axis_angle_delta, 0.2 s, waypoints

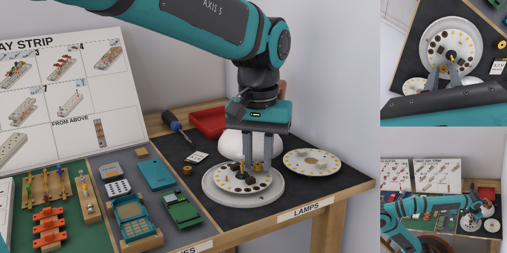R 514 -7 37, 0 0 -100, -24 97 0, 24. Camera -18 -269 369, 72 57 -39, 60 -80 -7

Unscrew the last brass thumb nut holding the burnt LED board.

position: 0.0 0.0 0.0; rotation: -0.01 -0.01 -1.00 38.5
